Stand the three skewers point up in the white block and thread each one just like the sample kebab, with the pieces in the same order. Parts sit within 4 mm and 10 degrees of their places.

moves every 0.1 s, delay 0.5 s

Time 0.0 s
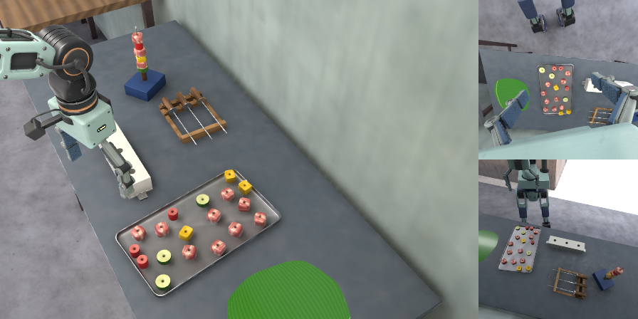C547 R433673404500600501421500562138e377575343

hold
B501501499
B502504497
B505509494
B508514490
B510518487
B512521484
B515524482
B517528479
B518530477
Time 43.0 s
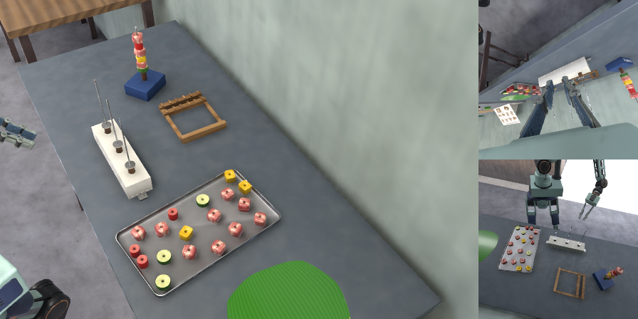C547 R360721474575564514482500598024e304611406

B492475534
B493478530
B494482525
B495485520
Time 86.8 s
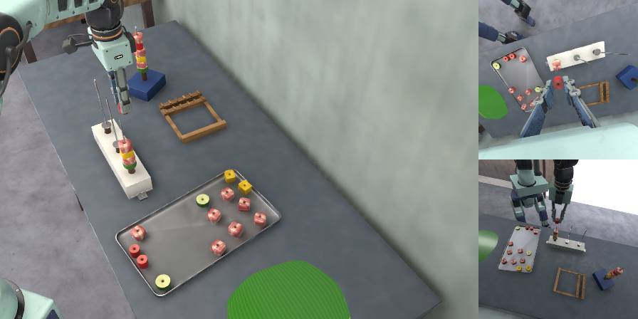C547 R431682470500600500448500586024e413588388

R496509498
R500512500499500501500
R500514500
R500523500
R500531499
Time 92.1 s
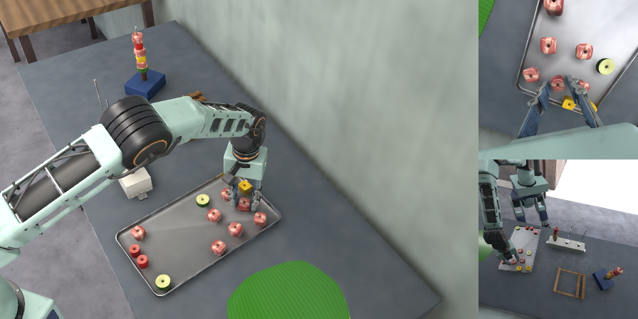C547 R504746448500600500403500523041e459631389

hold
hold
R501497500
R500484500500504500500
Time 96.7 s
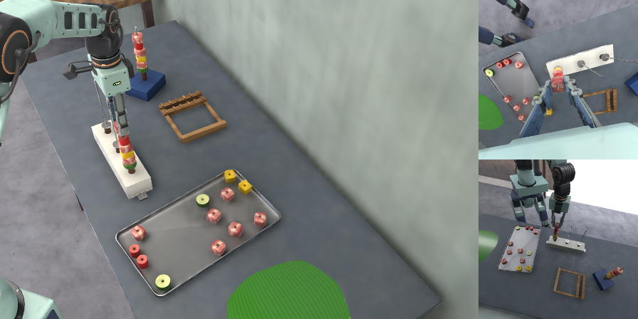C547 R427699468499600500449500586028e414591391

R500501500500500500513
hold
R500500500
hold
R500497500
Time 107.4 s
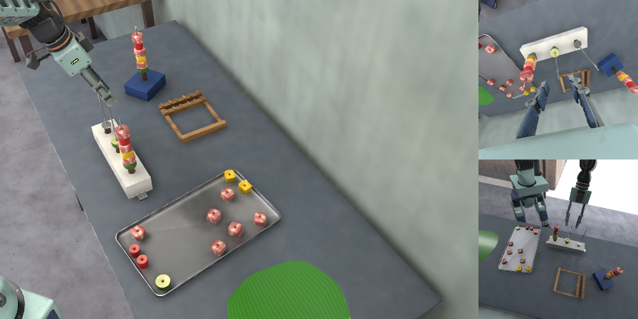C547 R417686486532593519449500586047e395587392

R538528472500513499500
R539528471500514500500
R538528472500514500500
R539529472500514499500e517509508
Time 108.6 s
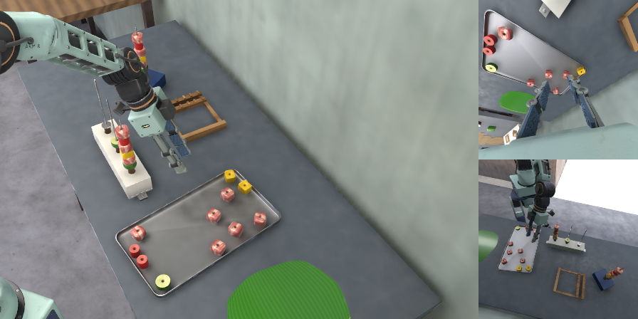C547 R466712450537593496511500599045e409592395

R528520480500510499500
R519514486500507500500
R510507492
hold
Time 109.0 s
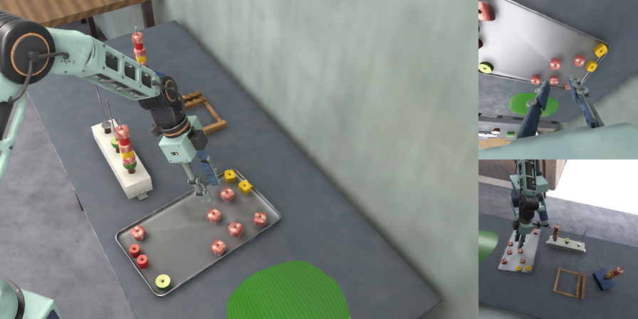C547 R484725438535593488533500594045e419599400

R500500500501500499500
hold
hold
hold
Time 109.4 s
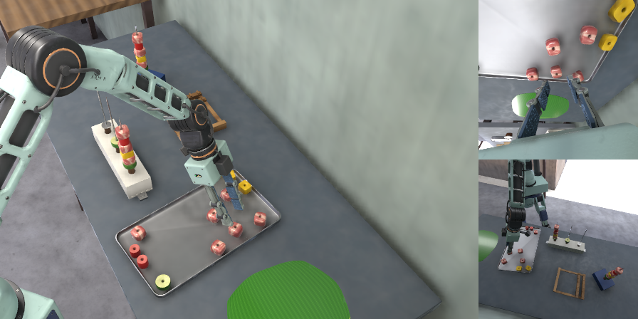C547 R496734429532593481549501587045e428607403

R499510501499500500500
R499520501
R500523501e507514507
R500520500
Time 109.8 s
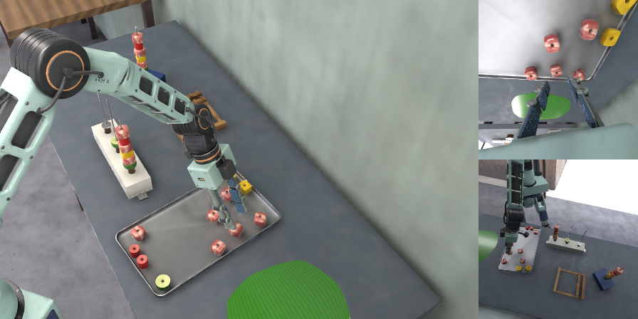C547 R497735428533593482549500587045e428608403

R500515499
R500511500
R500506500
hold
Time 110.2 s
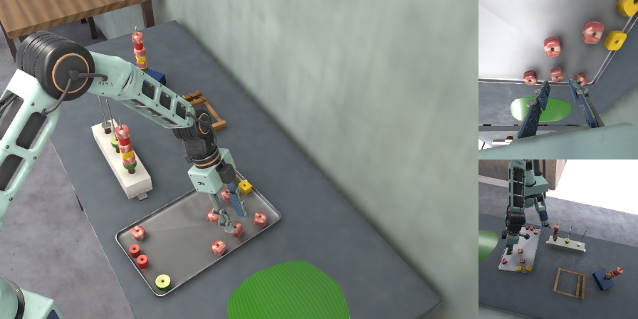C547 R497740429533593481549501587045e429611405

hold
R500500500500500500479
hold
hold
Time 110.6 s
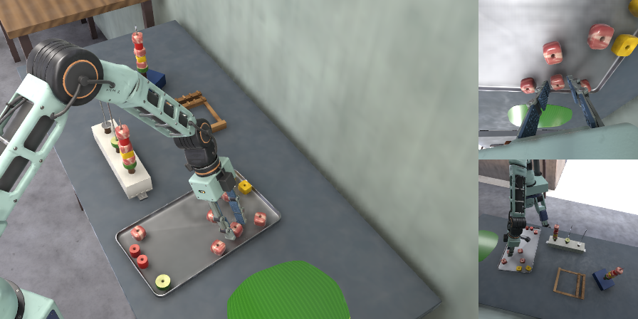C547 R497747429533593481550501587045e431615407

hold
hold
hold
R500497500500499500500
R499483501500496500500
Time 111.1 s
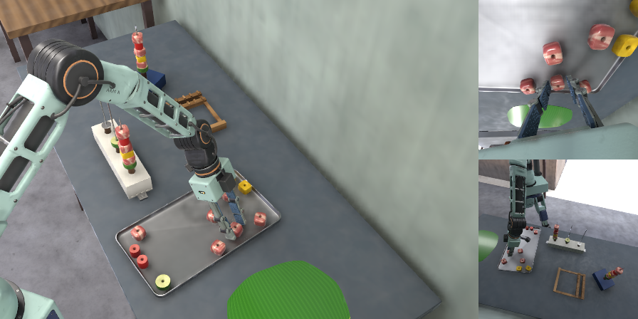C547 R497747429533593481549500587036e431615407

R497468503500492500500
R486461511500489501500
R475463520500487501500
R468467527499486500500
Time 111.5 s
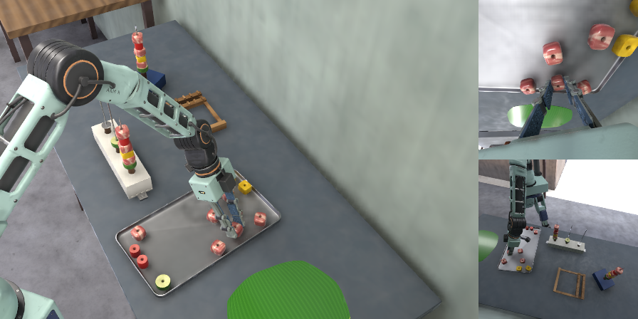C547 R497747429533593481549500587028e431615407

R464469530499486500500
R463471529499487500500
R463471529500487501500e482483489
R463471530500487501500e484484488
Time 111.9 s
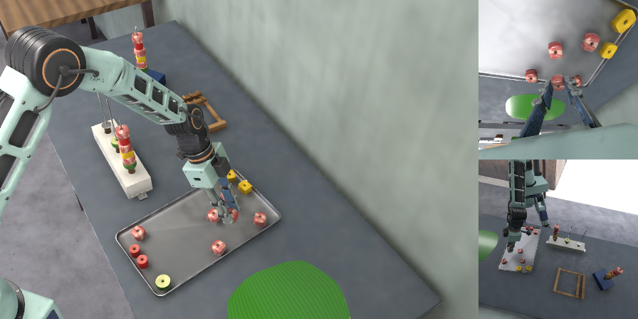C547 R493733432535593486537500593028e427606402

R465471529500487500500e484487489
R463471530500487500500
R463471529500487501500
R463471530500487501500
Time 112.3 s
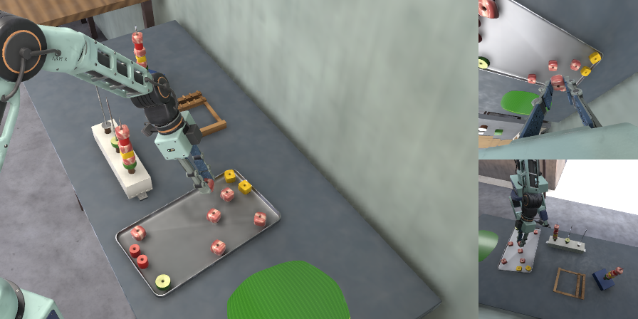C547 R477720444537593493517501599028e415596398

R464472529500487501500
R463471530500487500500
R463471530500487500500
R463472530500487500500
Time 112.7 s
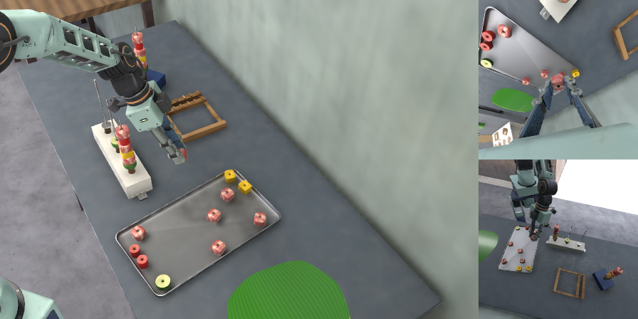C547 R460707457538593501496501600028e408590393

R462475530500486501500
R461482531500486501500
R461490531500487500500
R469496525501490500500
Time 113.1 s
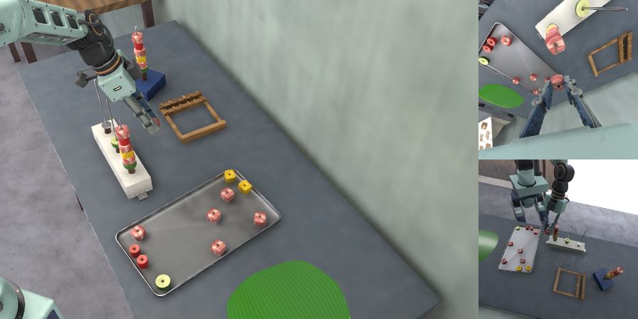C547 R444694470537593508476501597028e402587390

R480500516501494500500
R490501508501497500500
R495501504500498500500
R498500502
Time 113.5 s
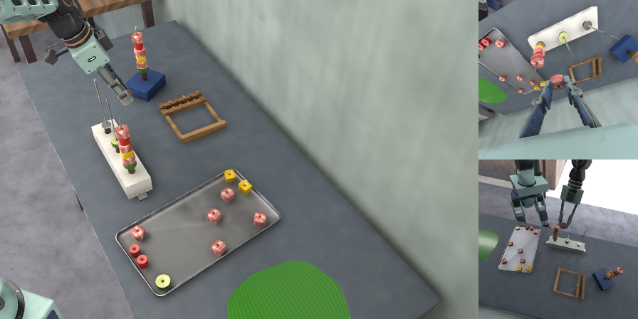C547 R427684482534593515457501590028e398587391

hold
R500500500
hold
hold
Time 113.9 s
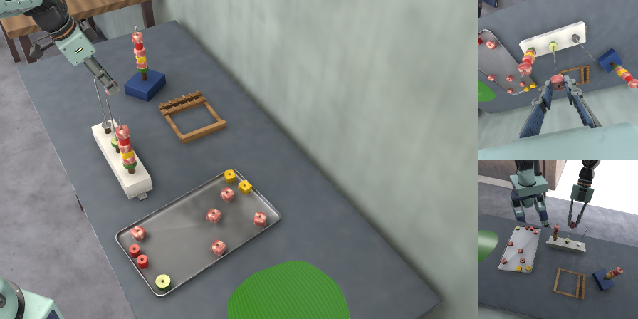C547 R418684489533593519449501586028e395589394

R494502496
R490505492
R492507494
R497509498
R500511499500500501500
R500512500
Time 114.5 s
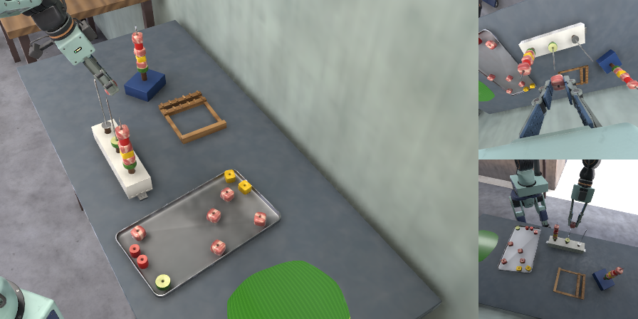C547 R418684489532593519449501586028e395589395

R500519500
R500529500e503507510
R500537500e503510514
R500542500e501512516
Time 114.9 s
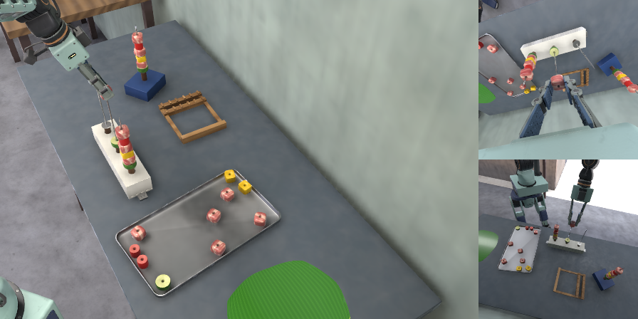C547 R415687487532593519449501586028e394588394

R499544499e499514518
R500543500e498515518
R500539499e497515517
R500532499e497513514
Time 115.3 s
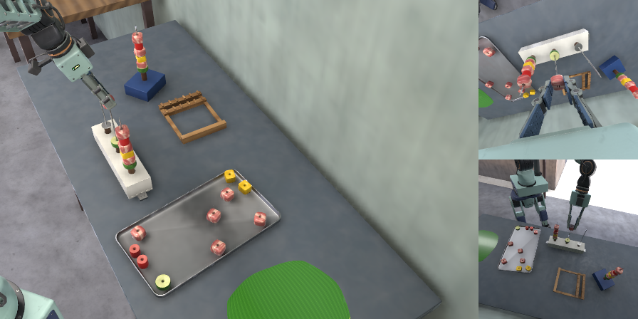C547 R415695487532593519449500586028e395590397

R499521500e498509509
R500512500e499505505
Re500502502
R500502499500500500500
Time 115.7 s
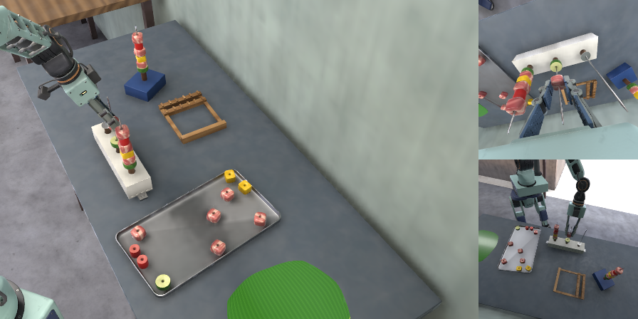C547 R415714487532593519449500586028e395597405

hold
hold
R500500500
hold
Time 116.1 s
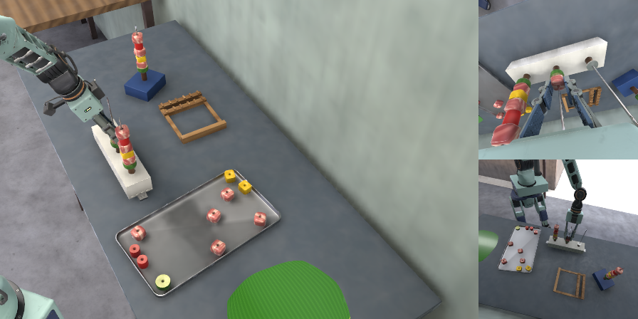C547 R415724487532593519449500586028e394601409

hold
hold
R500501500500500500514
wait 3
R501494501
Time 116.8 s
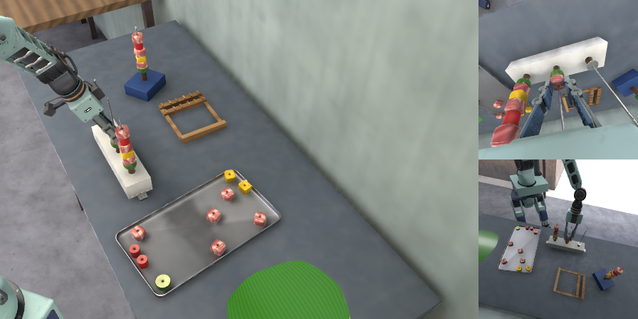C547 R415724487532593519449500586028e393601409

R503480502
R511473506
R528480516
R543493521
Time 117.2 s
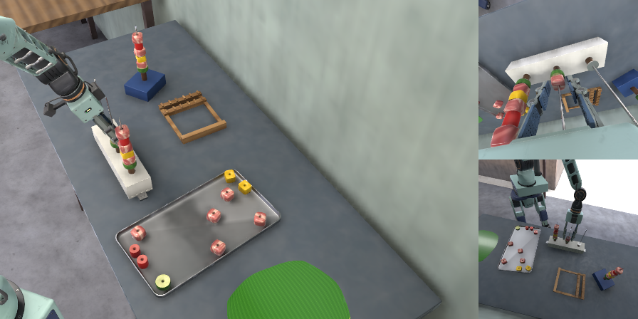C547 R415724487532593519449500586043e393601409

R550501517499499501500
R551504506499499503500
R551508492498498505500
R547512482497497506500
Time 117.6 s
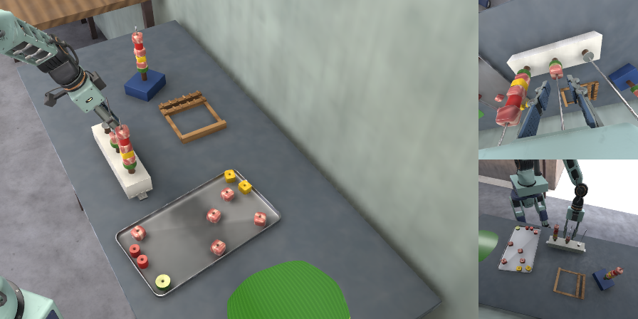C547 R418716489532593520448500586043e395598407

R546513477497497506500
R545513476497497506500e541510487
R546514476496497506500
R546515475496497506500
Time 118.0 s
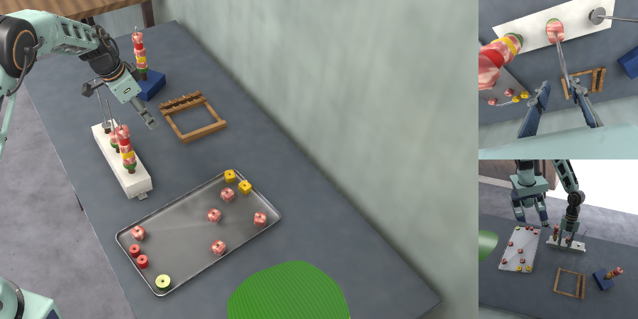C547 R440717494529594518448500585043e407604410

R544515476496497507500
R545514475496497506500
R546514475496497506500
R545514475496497506500
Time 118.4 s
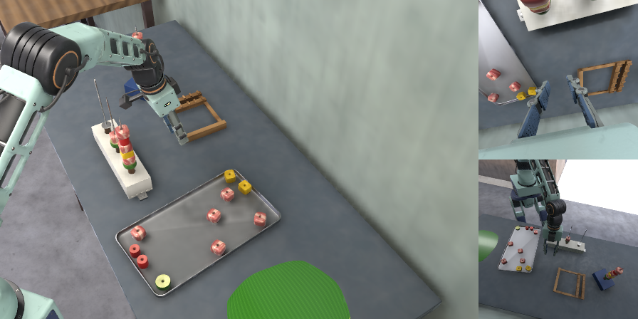C547 R461722485519597513444500583043e424608405

R545515476496497506500
R541513478496497505500
R530510484497498503500
R519506489498499501500
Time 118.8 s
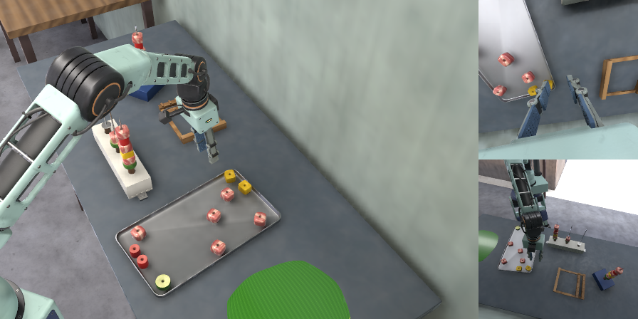C547 R481729474510599507440500580043e440616400

R509503495499499500500
hold
hold
hold
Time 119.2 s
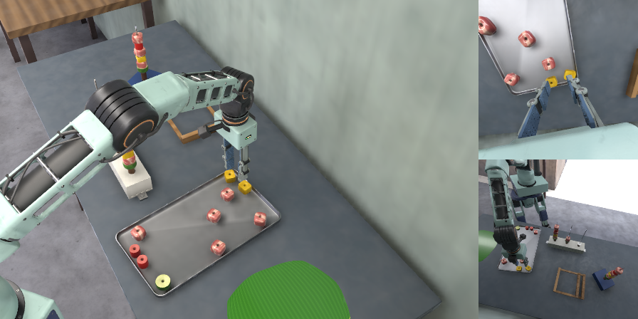C547 R500734465501600502436499577043e452630397

hold
R500510500
R500519500499500500500
R500523500
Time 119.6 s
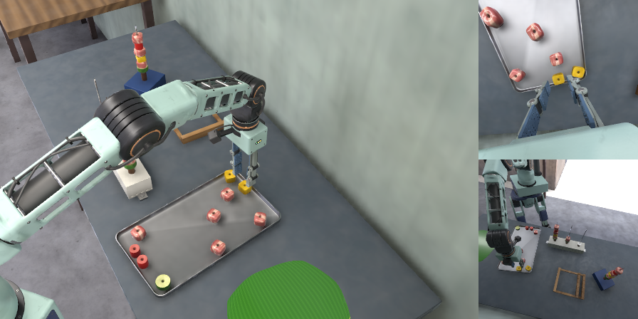C547 R503736463500600500435500576043e455635397

R500521501
R500516500
R500512500
hold
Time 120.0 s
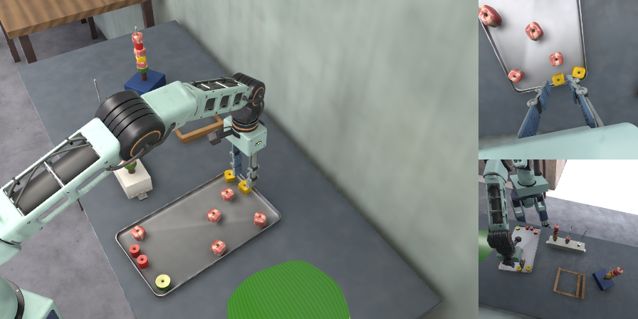C547 R503738463500600500435500576043e455635397

R500502500
hold
R500500500500500500480
hold
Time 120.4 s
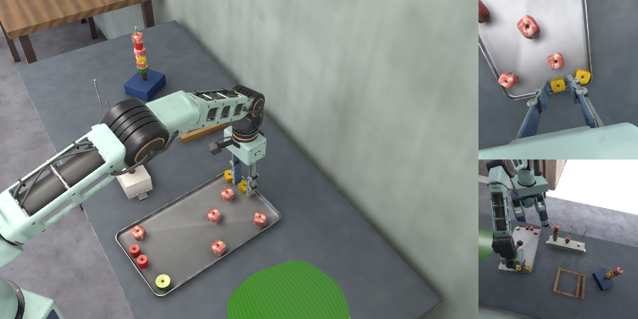C547 R503746463500600499435500576043e455641399

hold
hold
hold
hold
R500498500500501500492
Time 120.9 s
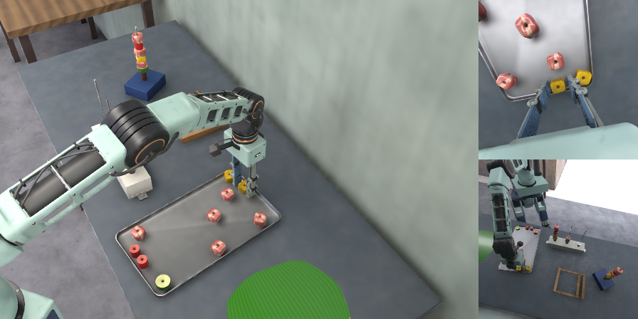C547 R503747463500600499435500576040e456642400

R500485500
R498470501500501500500e499482493
R487461504500502500500
R475463508
R466465513500502500500
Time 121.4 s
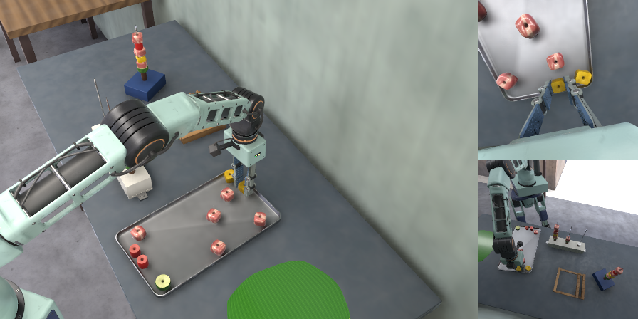C547 R503747463500600500435500576029e456642400

R461468514
R461470513499502501500
R461470513499503501500
R460470514
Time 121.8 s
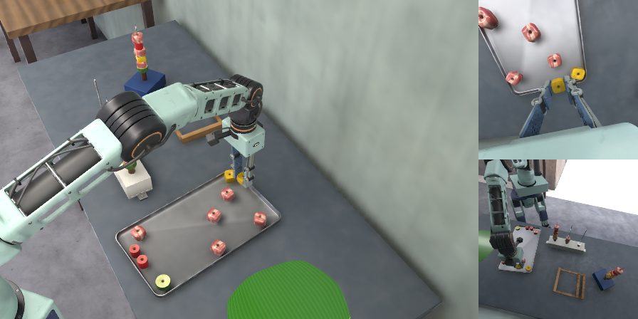C547 R501736464500600500437500578029e454634397

R460470514500502501500
R461471514500502501500
R461471514500502501500
R461470513500502500500
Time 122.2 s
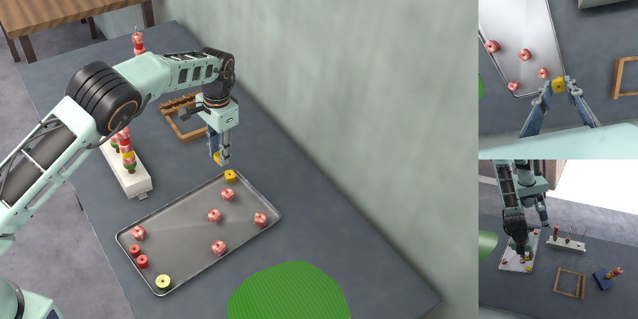C547 R485722469501600500439500579029e446620398

R460470513500502500500e481486501
R460470514499502500500e483490502
R461470514499502501500
R459472515500502501500
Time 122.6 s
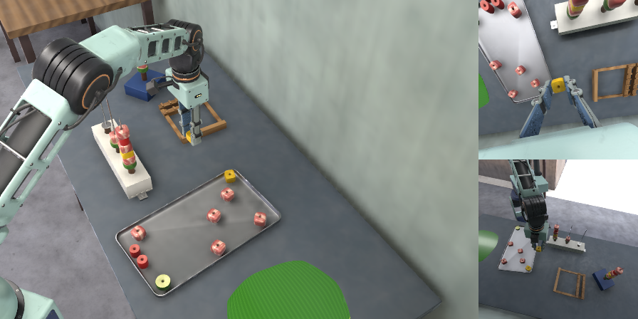C547 R467709475500600500442500581029e436610399

R458475514500502500500
R457482515500502500500
R457490515500502500500
R466497512
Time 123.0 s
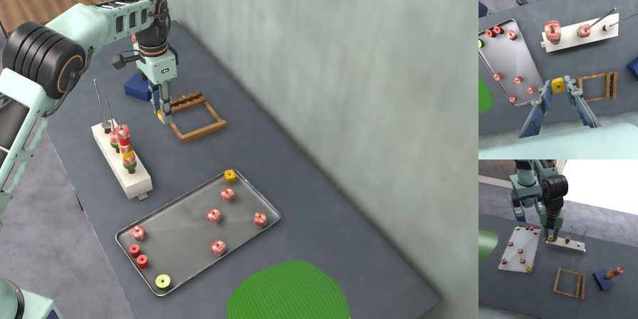C547 R450696480501600500445501583029e427603399

R478500507500501500500
R489501504
R495501502
hold
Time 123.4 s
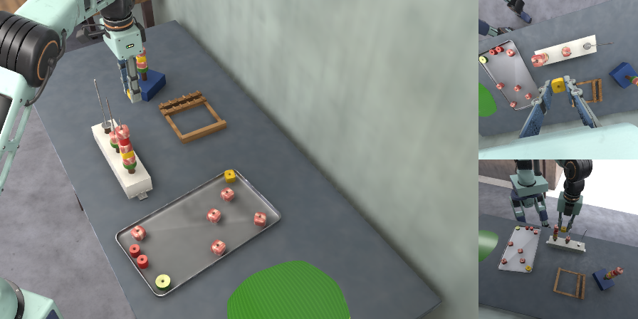C547 R431685486500600500447500585029e418600401

R499500500
hold
hold
hold
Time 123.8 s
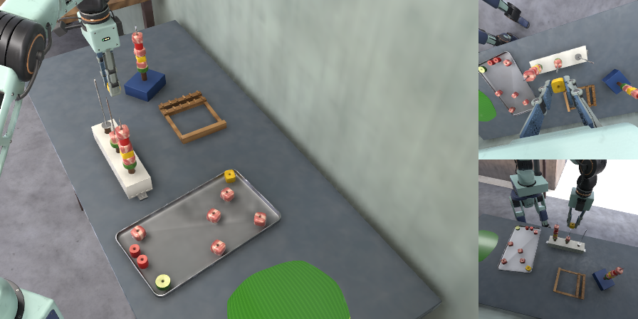C547 R420684490501600499449501586029e413601404

R493502495
R487504491
R488505493
R494508496
R499511499500500501500
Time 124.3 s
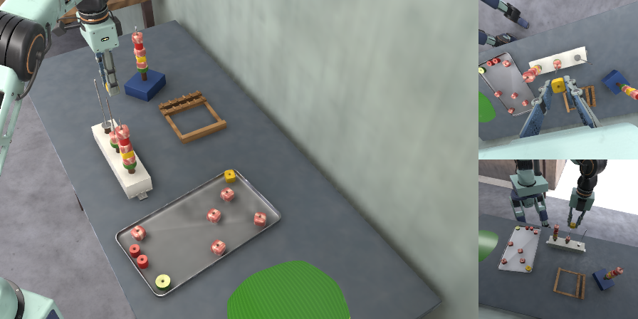C547 R419684490500600500449501586029e413601404

R500513499
R500521500
R499532500
R499542500e507511509
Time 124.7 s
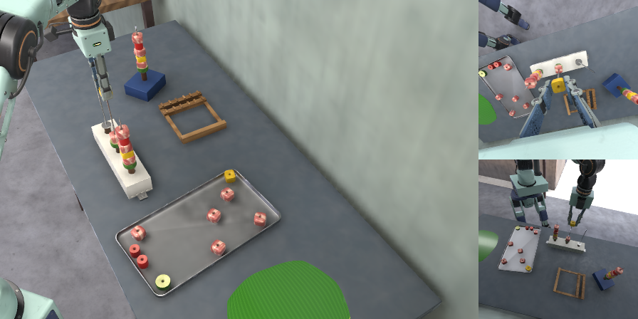C547 R415686487501600500449501586029e412598402

R500545500e508513510
R501544500e506515511
R500538500
R499526499
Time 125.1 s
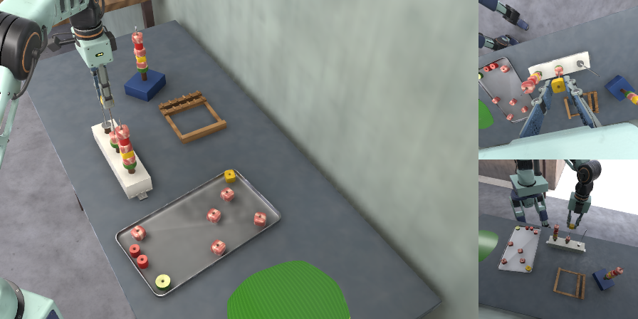C547 R415694487500600500449500586029e412599403

R500515499
R500506500
R500502500
hold
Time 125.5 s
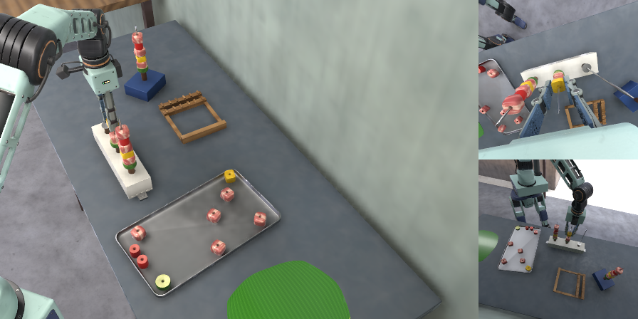C547 R415714487499600499449500586029e415606408

hold
R501501500500500500513
hold
R500501500
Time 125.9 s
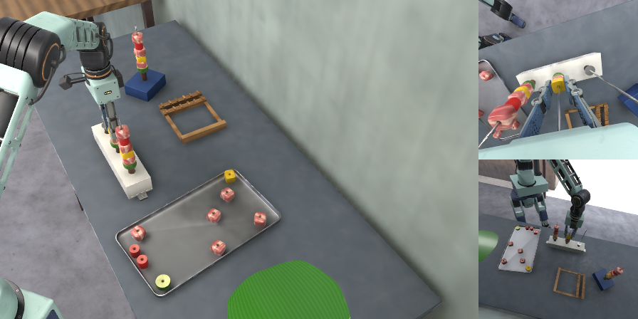C547 R415719487500600500448500586029e415608410

hold
R502492501
R505477503
R515475505500502500503
R531485507500504500500
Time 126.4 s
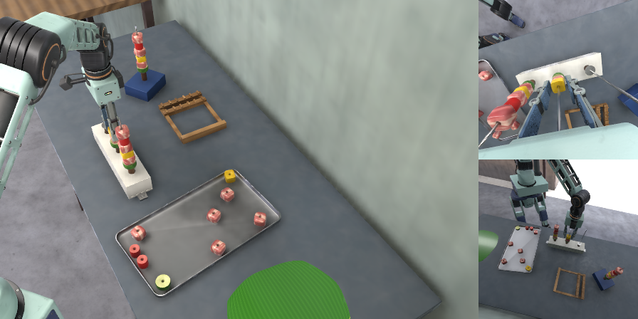C547 R415720487499600500448500586042e416608410

R541499499500508500500
R540509484500513500500
R537512473500517500500
R535513469500518500500e515492484
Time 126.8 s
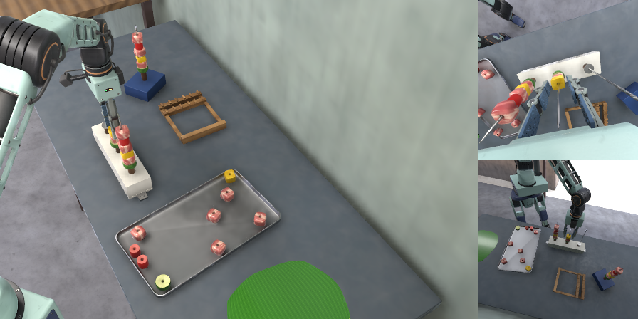C547 R416715487500600500449500586042e415607409

R535514467500518499500e515493484
R535515467500518499500
R533514468500518500500
R533514468499517500500
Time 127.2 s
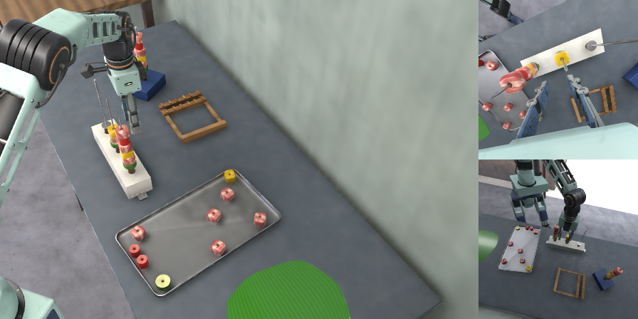C547 R431713486499600500460500592045e421608407

R534515468499517500500
R534514468500518500500
R534514468500518500500
R534514468499518500500
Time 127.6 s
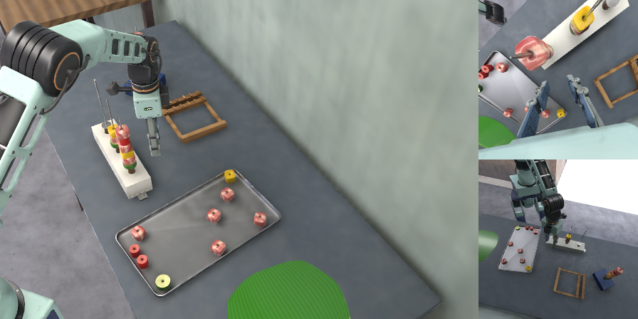C547 R447719472500600501486499599045e427605400

R534515468499518499500
R533514469500517499500
R528512473500515500500
R521509480500511500500e512504492
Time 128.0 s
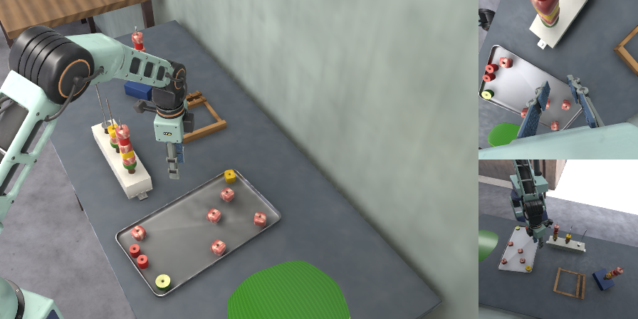C547 R462726458499600500514500599045e432604396

R512505488500506499500e508502494
R505502495
R502501499500501500500
hold
